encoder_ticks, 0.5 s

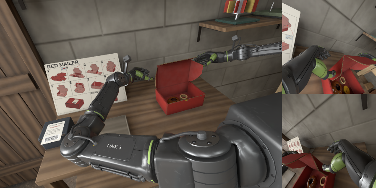R joints 114 49 -133 85 25 24 149, 605 -161 1027, -1 92 -40, 100 2 3, 55, tips 15 12 124, 21 81 126, 4 82 126, -13 82 122, -28 84 110. L joints 64 57 -58 93 108 -34 41, 582 158 1025, 2 -91 -41, -100 -1 -2, 55, tips 15 -12 124, 21 -82 125, 4 -82 125, -13 -82 122, -28 -85 109. Torso joints 359. Base. Camera -64 351 1379, 80 -17 -57, -26 -96 -8
3346,2608,533,3011,2331,2325,3747,55,15,12,124,21,81,126,4,82,126,-13,82,122,-28,84,110,2781,2692,1383,3109,3277,1666,2516,55,15,-12,124,21,-82,125,4,-82,125,-13,-82,122,-28,-85,109,359,0,0,2048

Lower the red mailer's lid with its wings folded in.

3353,2628,541,3068,2332,2285,3734,55,15,12,124,21,82,126,4,82,126,-13,82,122,-28,84,110,2793,2695,1355,3155,3210,1702,2598,55,15,-11,124,21,-82,125,4,-82,125,-13,-82,122,-28,-85,109,359,0,0,2048
